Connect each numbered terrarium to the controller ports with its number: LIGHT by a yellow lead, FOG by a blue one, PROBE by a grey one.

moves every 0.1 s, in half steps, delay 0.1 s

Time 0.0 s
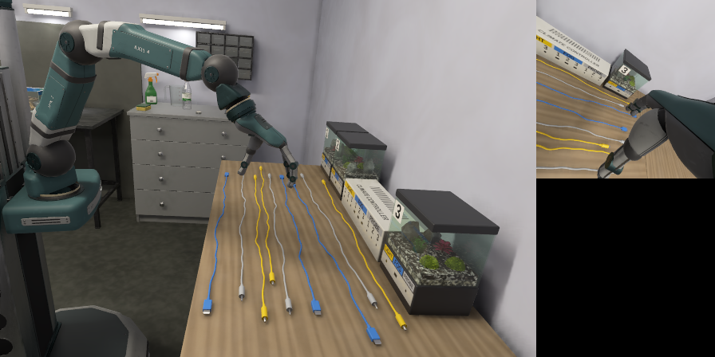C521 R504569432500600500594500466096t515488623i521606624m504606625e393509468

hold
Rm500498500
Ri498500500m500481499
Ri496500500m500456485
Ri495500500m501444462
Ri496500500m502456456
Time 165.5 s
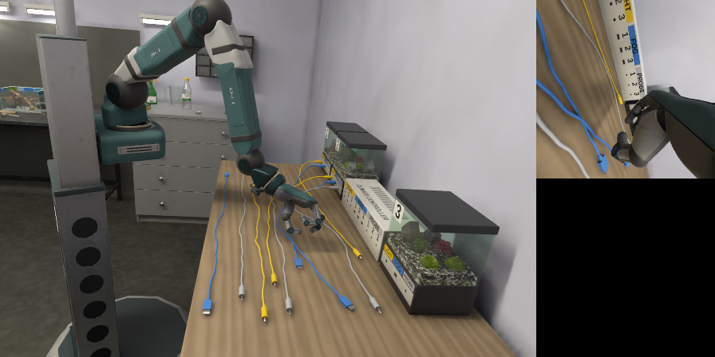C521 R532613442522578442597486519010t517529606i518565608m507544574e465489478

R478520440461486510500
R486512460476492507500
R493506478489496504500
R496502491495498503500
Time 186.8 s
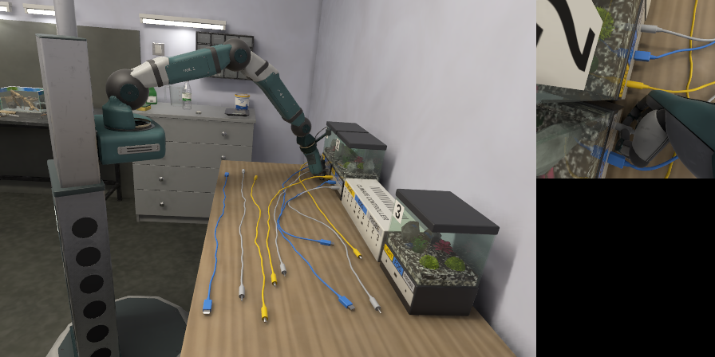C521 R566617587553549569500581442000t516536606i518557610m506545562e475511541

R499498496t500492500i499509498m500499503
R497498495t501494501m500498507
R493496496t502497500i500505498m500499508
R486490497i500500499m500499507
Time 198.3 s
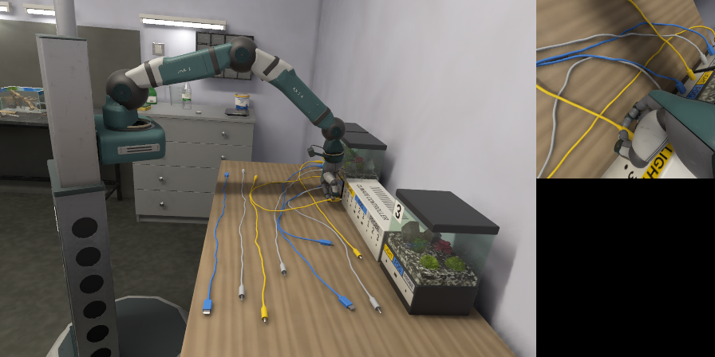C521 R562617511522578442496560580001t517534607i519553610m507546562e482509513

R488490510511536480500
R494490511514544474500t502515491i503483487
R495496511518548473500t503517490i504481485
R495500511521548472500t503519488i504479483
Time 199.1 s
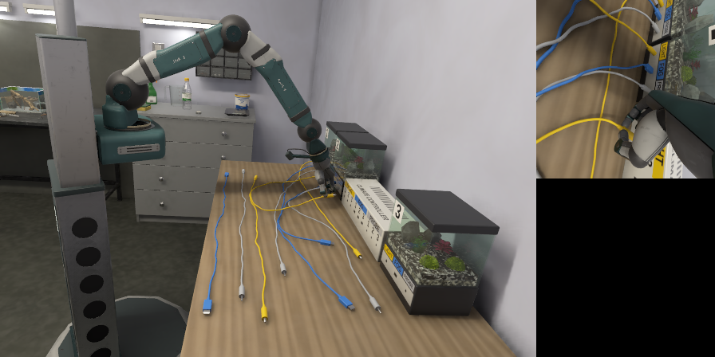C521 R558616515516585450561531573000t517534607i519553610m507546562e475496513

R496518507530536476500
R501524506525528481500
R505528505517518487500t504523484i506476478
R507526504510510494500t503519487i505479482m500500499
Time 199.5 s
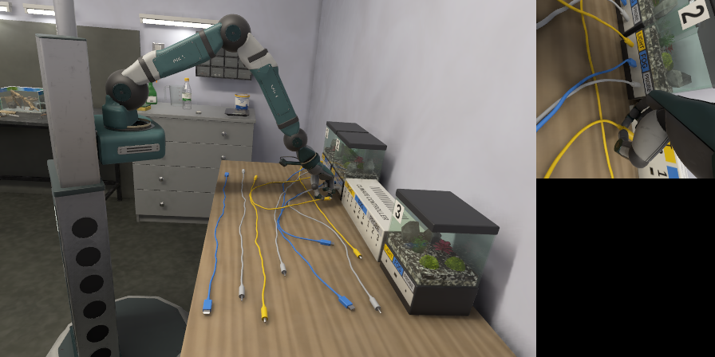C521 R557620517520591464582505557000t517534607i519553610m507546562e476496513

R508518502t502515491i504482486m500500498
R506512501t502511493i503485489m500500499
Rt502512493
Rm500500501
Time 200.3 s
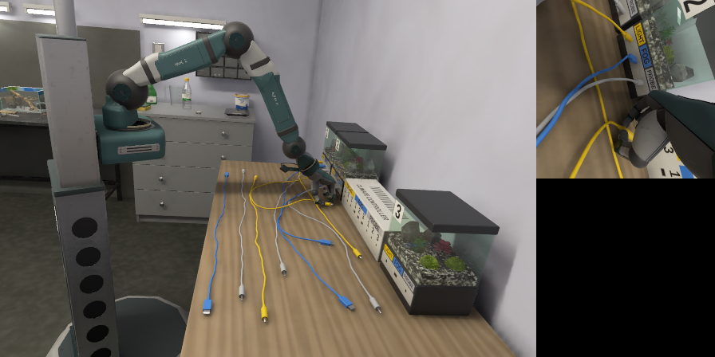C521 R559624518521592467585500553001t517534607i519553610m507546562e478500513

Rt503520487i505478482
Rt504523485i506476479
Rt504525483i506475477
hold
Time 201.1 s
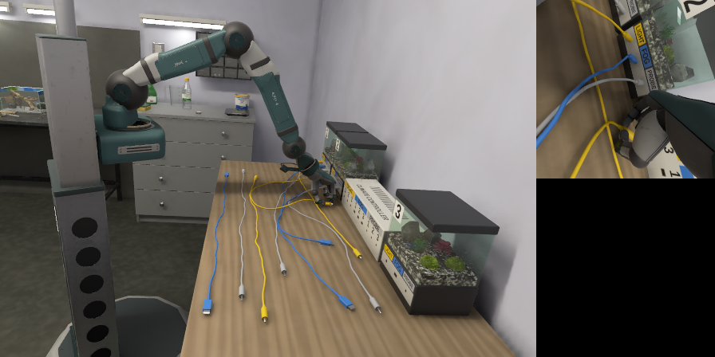C521 R559624518521592467585500553000t516534607i519553610m507546562e478500513

Rt504520487i505478482
Rt501508496i502490494
R500500500t500499500i500501500
R500498498t500497500i500503500
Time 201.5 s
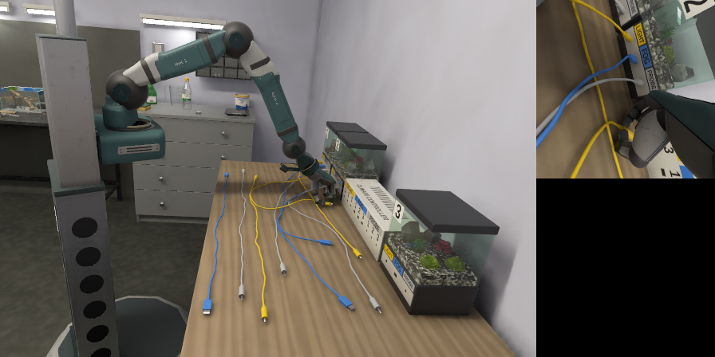C521 R559624518521592467585500553000t517534607i519554610m507546562e478500513

R500494498t500494501i500504500
R500484498t500489499i499514498m500499505
R498472500t500491500i498512497m500498507
R498466500t501499499i499508498m500498507
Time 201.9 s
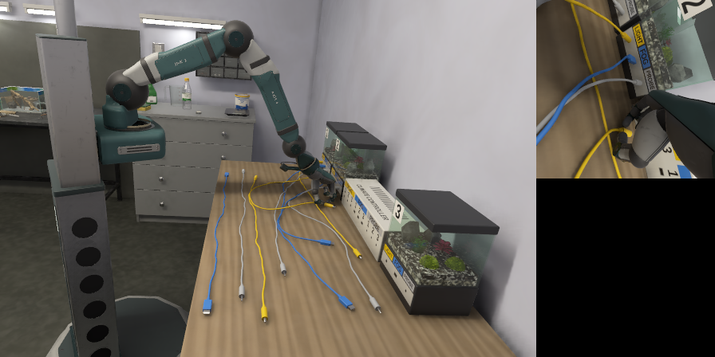C521 R559623518521592467585500553009t516528607i518559610m507545563e477499513

R498474502i500501499m500499507
R500484502i500499500
R500492500m500500504
Rt500501500
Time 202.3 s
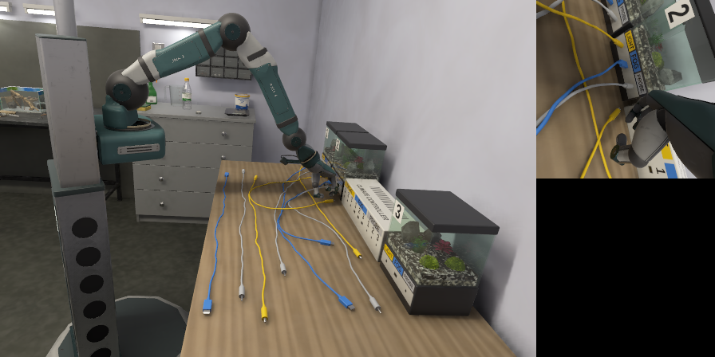C521 R558617518521592467585500553013t517527607i517567608m507543572e475495513

hold
hold
R494500501506506499500t500501499i500498499
R488500499513514497500t500507497i501493497m500500498
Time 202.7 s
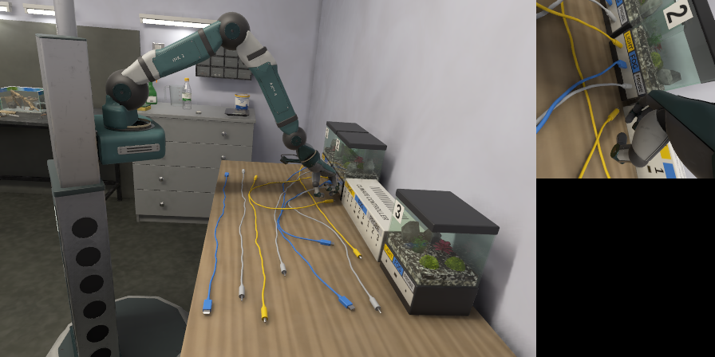C521 R558617518521592467585500553012t517528607i517567608m507543574e475495513

R484498500524526495500t500502499i500497499m499500500
R483498502534536493500t501508497i501493497m500500498
R487500503542542493500t500500501i500499501m500500501
R493500503544544493500t500498502i499502502
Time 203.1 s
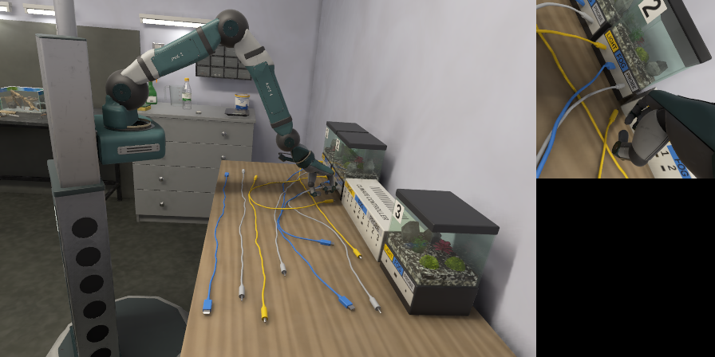C521 R555617519519597483594487532004t518533604i518561606m506543573e474493512

R498500502546544494500
R498500502547542492500t500497501
R495502503547542490500i500501500
R491502502549540492500
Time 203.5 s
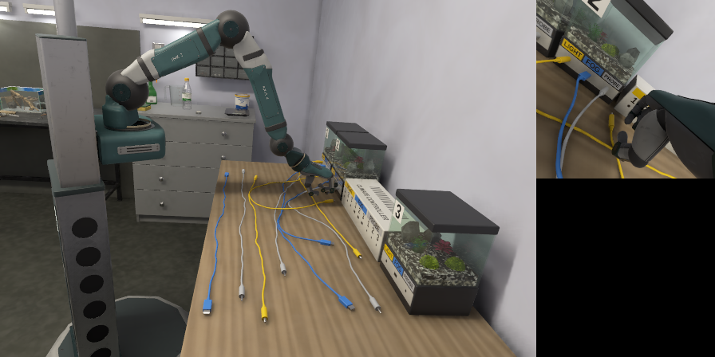C521 R554617521523597510597478495008t517530606i518564608m506543574e474494511

R489502502549540492500
R487502501551538491500
R487504503551538491500
R487504503553536491500
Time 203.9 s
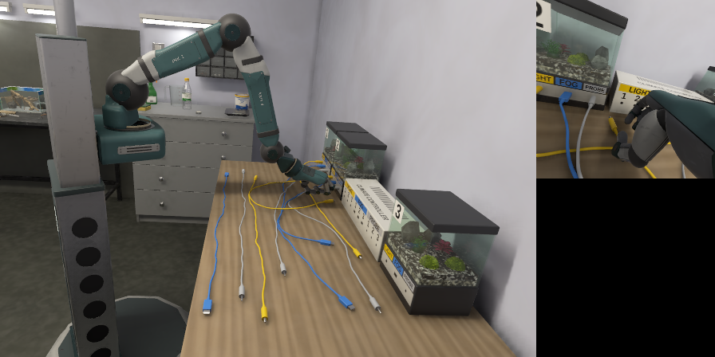C521 R552617522535586536589481459009t517530606i518564608m506543574e475496510

R487504503551532491500
R489504504547528492500
R491504504536520496500
R493502503523514497500
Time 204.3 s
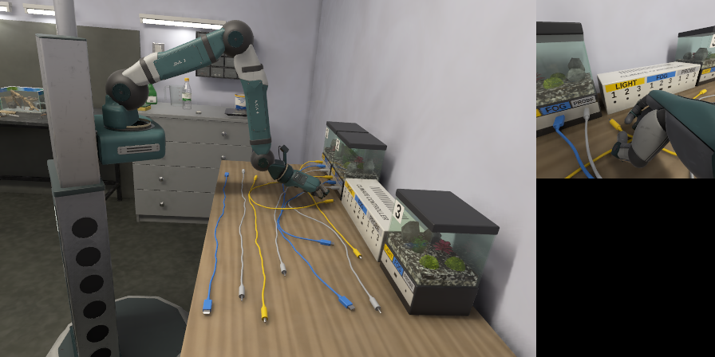C521 R551617524549569553578494437009t517530606i518564608m506543574e478500511

R498502500513506499500
R500502500504502499500
R500500500
hold
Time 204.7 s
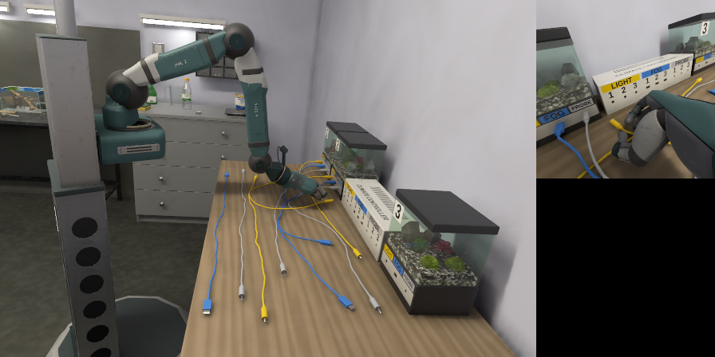C521 R550617524553562557573500432009t517530606i518564608m506543574e478501511

R500498500500500500500
hold
R504502499
R520508500
R538514502
R540520503
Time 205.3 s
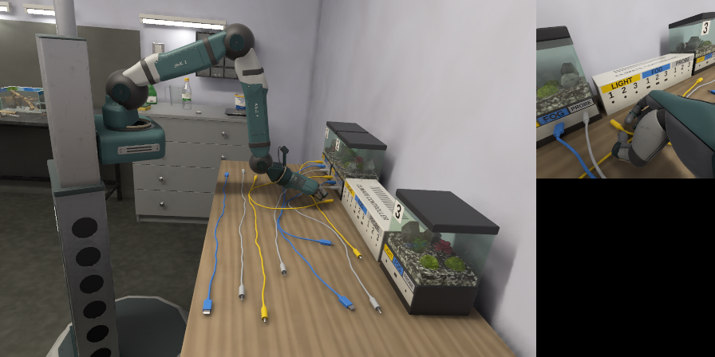C521 R552617524553562557573500432009t517530606i518564608m506543574e479502511

R533524501
R520524500
R508522500
R500518498
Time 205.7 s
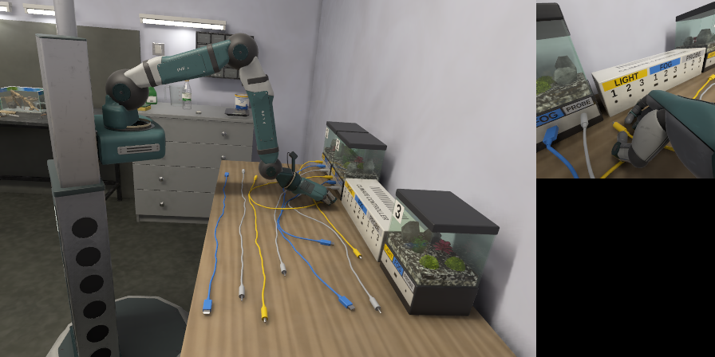C521 R559622525553562557574500432009t517530606i518564608m506543574e481508511

R500512498
hold
R500506500
hold
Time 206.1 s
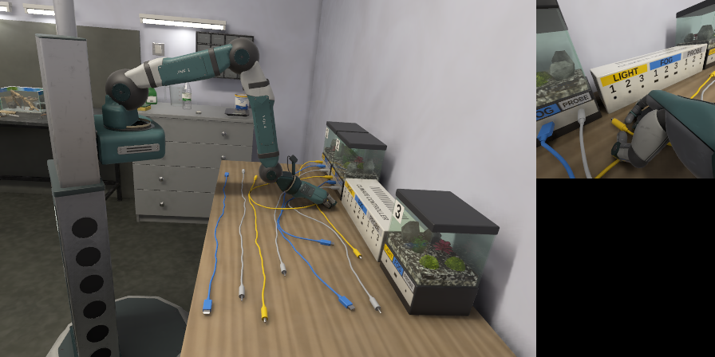C521 R559625525553562557574500432009t518530606i518564608m506543574e482510511

Rm500501501
Rt499500500
hold
Rt499505500i500495500
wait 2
Ri500495500
Ri501495500
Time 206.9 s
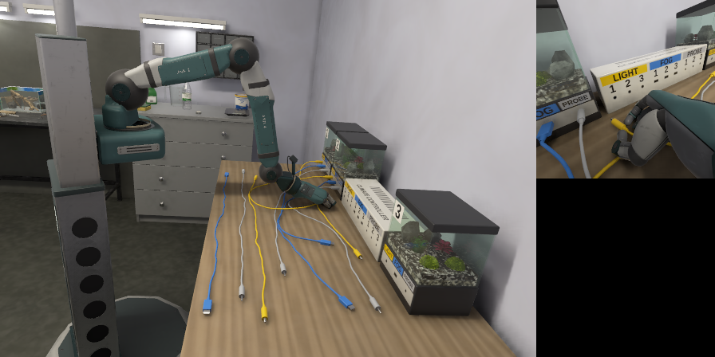C521 R559625525553563557574500432004t518532607i518560608m506543574e482510511

Rt499503500i501495500
Rt499498500i501495500
Ri500495499
Rt500505497i501495497m500500499
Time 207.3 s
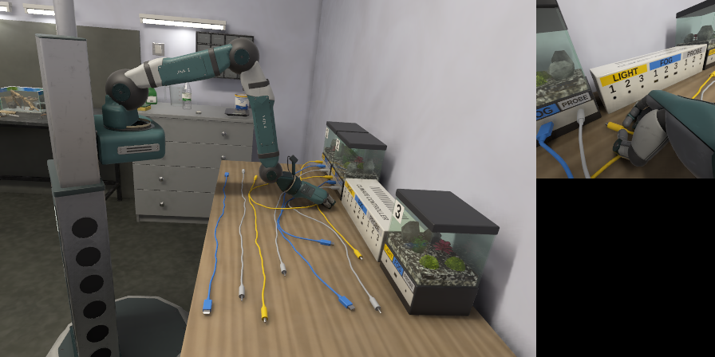C521 R559625525553562557573500432001t518534607i519555608m506543574e482510511

Rt501516492i503487491m500500497
Rt502524485i504481484
Rt502524484i504481485m500500497
Rt503525483i505480484m500500497
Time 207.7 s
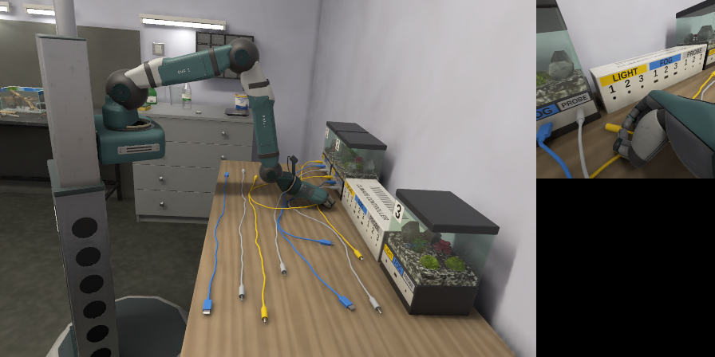C521 R559625524553562557573500432000t519535606i519552607m506544572e482511511

Rm500500497
Rt503525482i505479484m500500497
Rt503526482m500500497
hold
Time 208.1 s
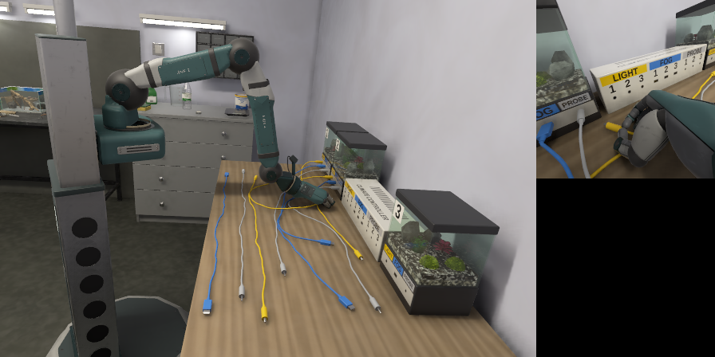C521 R559625525553562557573500432000t519535607i519552607m506544569e482511511

R498506502t503526481i505478483m500500497
R492502500
R484498499m500500497
R470494496
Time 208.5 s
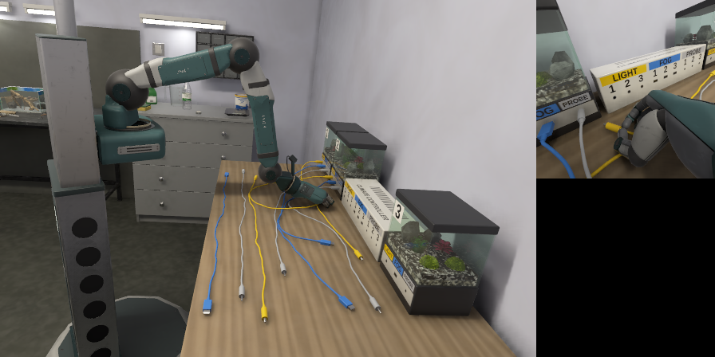C521 R559624525553562557573500432000t519535608i519552608m506544566e482510511

R459492491502502500500t503527480i505477481m500501498
R456490484507506504500t503525483i505480484m500501498
R458488475509510506500t502521486i504483487m500501497
R460486467510514508500t501518489i503486490
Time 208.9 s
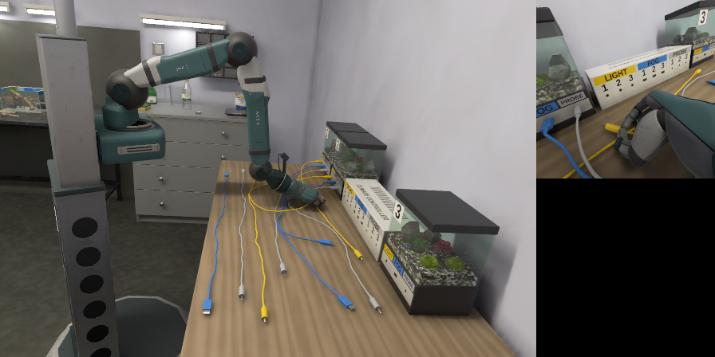C521 R550623522554562557571503430000t518535608i519551608m506545563e481507510

R461488463512516509500t501516490i503487491
R463486461513516507500t501516491
R463486463513516507500
R463486461512516509500m500500501
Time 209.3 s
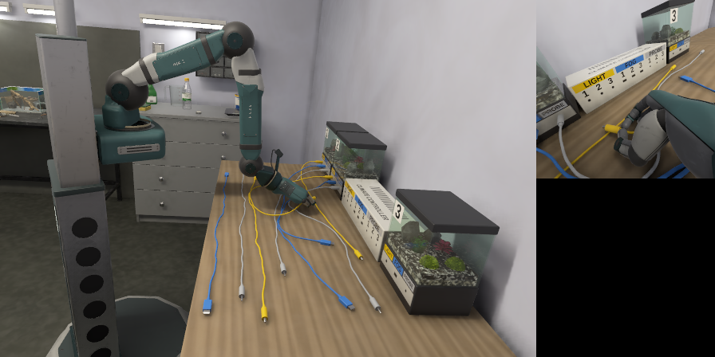C521 R542619514557559557562514423000t518535608i519551609m506545561e478501506

R463488461512518509500
R463488461513518507500
R463486461513518507500
R464486459513518507500
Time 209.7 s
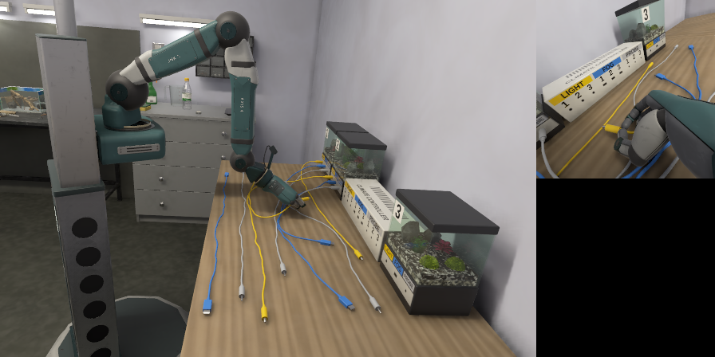C521 R534617506561558555551525418000t518536608i519552609m506545562e475495502

R464488459513518507500
R461490461513520507500
R461492461513520507500
R462494459513520507500
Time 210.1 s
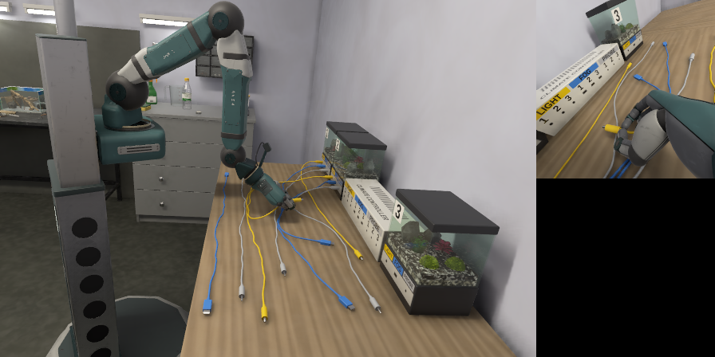C521 R526614497566556551537535414000t518536608i519552609m506545562e471490497

R462496459513520507500
R462496459513522507500
R462498459513522507500
R461498461513522505500
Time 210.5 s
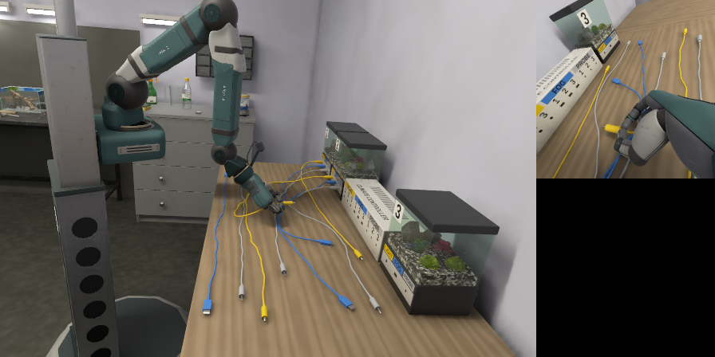C521 R518613488571554546521545413000t518536608i519552609m506545562e468486492

R461498461511522505500
R462500459511522505500
R462500459513524505500
R462500459513524505500
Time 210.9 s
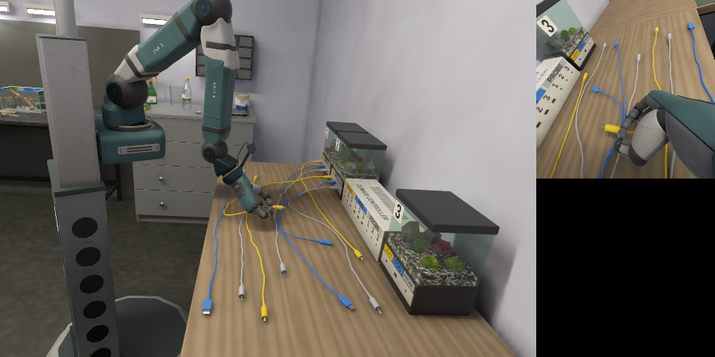C521 R510613480576553538505553415000t518536608i519552609m506545562e464484487

R460500458513524505500
R462500459511526505500
R461500461513526505500
R461498463515528505500
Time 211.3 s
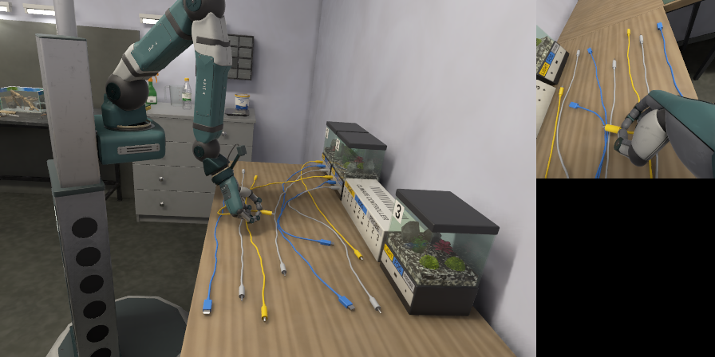C521 R502613471580553529488561422000t518536608i519552609m506545562e460482482

R463496465519532506500
R466494470525538508500
R469494475530544511500
R470496479534548514500t501517490i503486490m500500501
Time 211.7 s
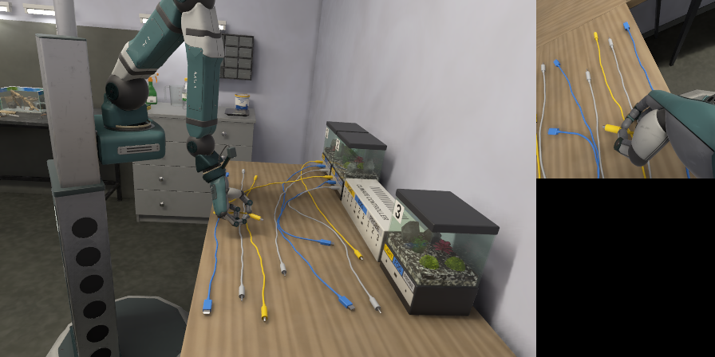C521 R495612464583553516466571439000t518536608i519552609m506545562e455478479

R469500481534552514500t502519488i504484488
R471508481532552513500t502522485i504482485
R476514478530552515500t503524483i505480483
R483516474525550516500t503526481i505478481
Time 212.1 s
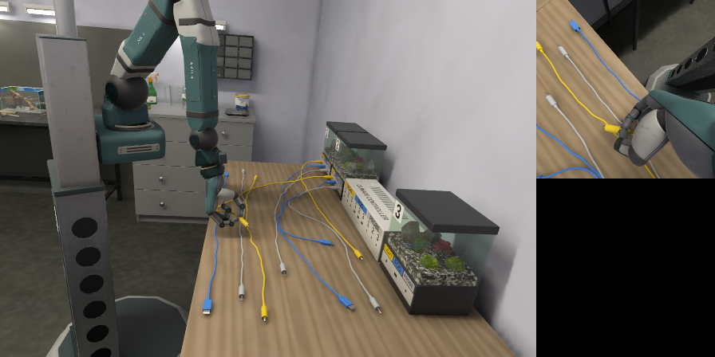C521 R489613459580559498442578475000t518536608i519552609m506545563e449473480

R493516468521548515500t504528479i506477479
R503512460517544514500
R512510454516538512500
R517512452512532511500
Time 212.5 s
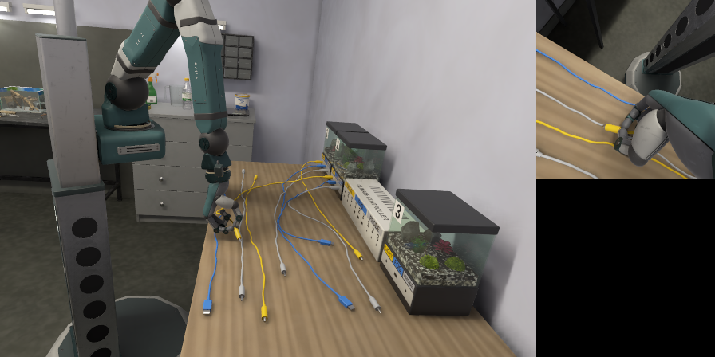C521 R488616451570569482431572509000t518536609i519552609m506545563e450475477

R516514456508526508500
R511512470505518505500t503525482i505479482m500500499
R506508481502510502500t502521486i504482486
R502504490t501517489i503486489
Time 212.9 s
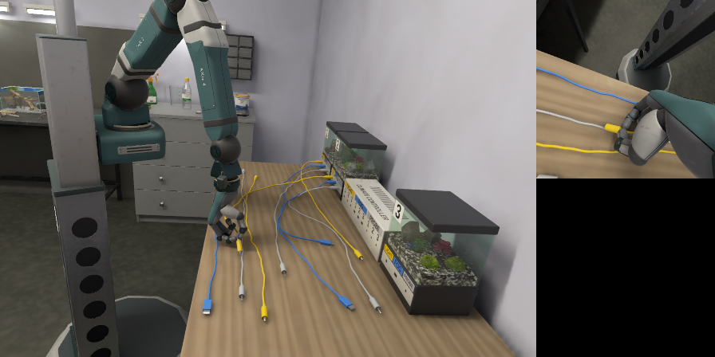C521 R490619443562574474430567525000t518536609i519552609m506545562e452479472

R501502496t501516490i503487490
hold
hold
R500500500500500500500t501515491i503487491m500500501
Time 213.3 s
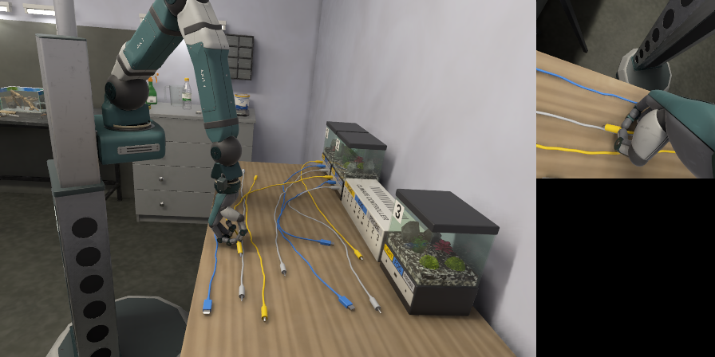C521 R491620442562574474431568525000t518536608i519552609m506545562e452480471

Rt501510493i502494494m500500502
Rt500500498i500506498m500497506
R500498500t499491498i498515499m500499507
R500492500t499489500i497516500m500498508
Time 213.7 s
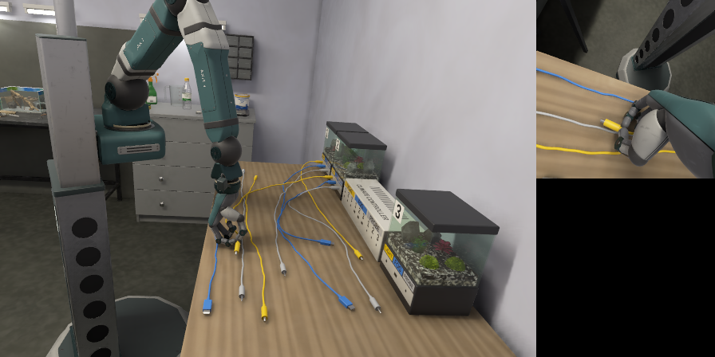C521 R491620442562574474431568525000t518537606i520554607m506543566e452480471

R500482500m500500506
R500472500500496500500t500496500i499504500m500500505
R498466500498488500500
R498472498495474497500
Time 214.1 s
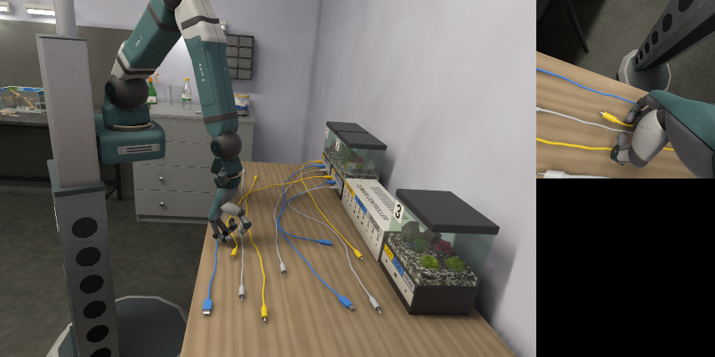C521 R491615442563574475430568523014t517526607i517568608m506543573e450477473

R499484496491460496500
R497496495486448497500
R497502493484442497500
R497504493482440498500
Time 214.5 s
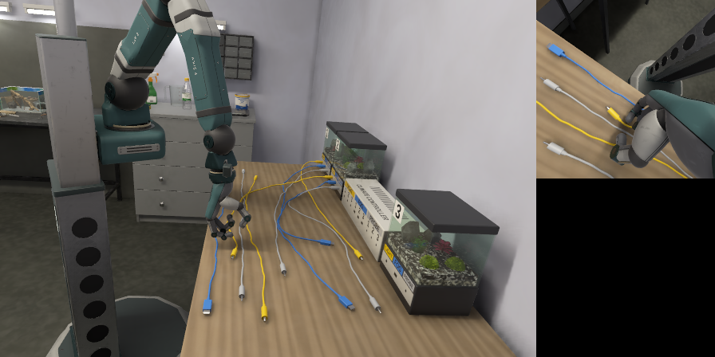C521 R491612442569571488428570500014t517526606i517568608m506543574e447474473

R499504494482440498500
R501502494482440500500
R501502494479442502500
R499504494479442502500
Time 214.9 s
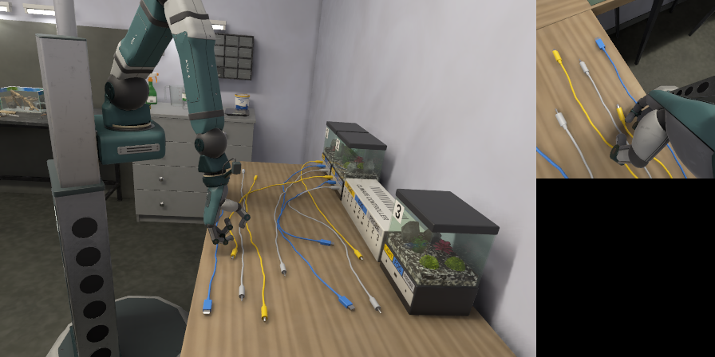C521 R491613442570571513440567456014t517526606i517568608m506543574e446475471

R501504494477442503500
R501502494476442505500
R503502497476442505500
R502502498476442507500
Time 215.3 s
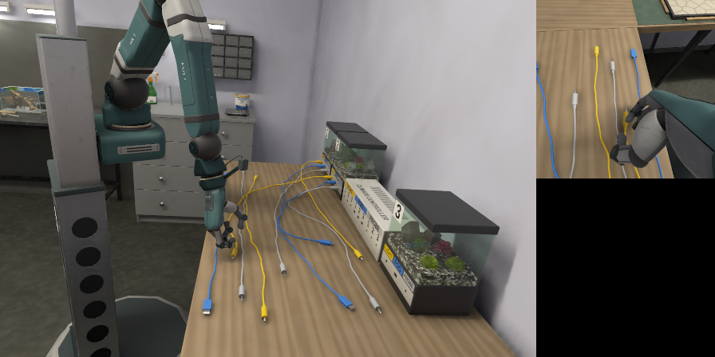C521 R490614441558576529465556425014t517526606i517568608m506543574e445476469

R502500498474444507500
R505500497474444507500
R504500499474444509500
R504502499474444509500
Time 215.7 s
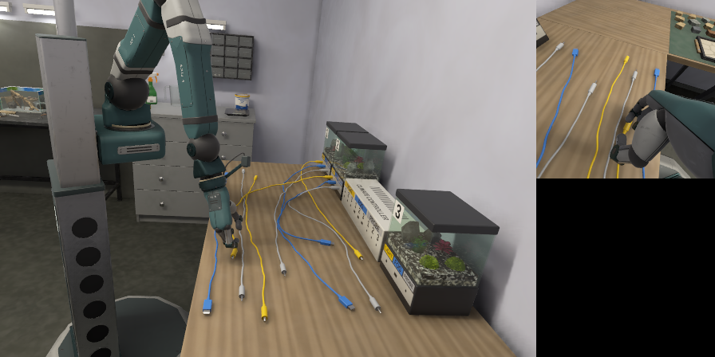C521 R490614441541585535498539408014t517526606i517568608m506543574e445476468

R504502501471444510500
R503502503471446510500
R503502503471446510500
R505502503471446512500
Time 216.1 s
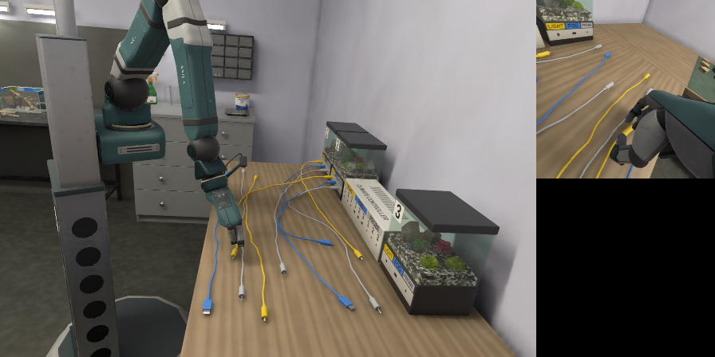C521 R490615440523593530530522407014t517526606i517568608m506543574e446477468

R505502503471446512500
R503502505469448512500
R503502505469448512500
R503502505468448514500
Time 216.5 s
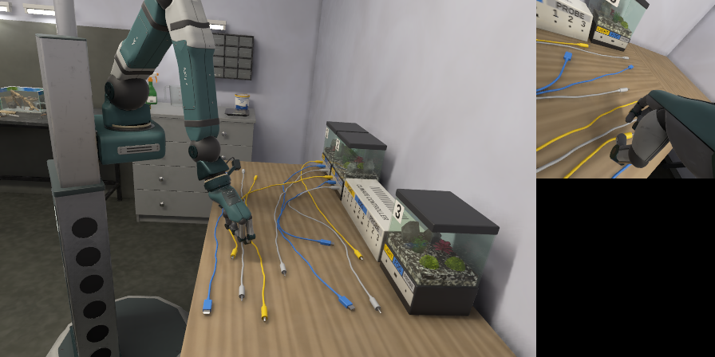C521 R490616440506599514563507423014t517526606i517568608m506543574e447477469

R503502505466448513500
R503502507466450513500
R501504506466450513500
R501504504466452513500
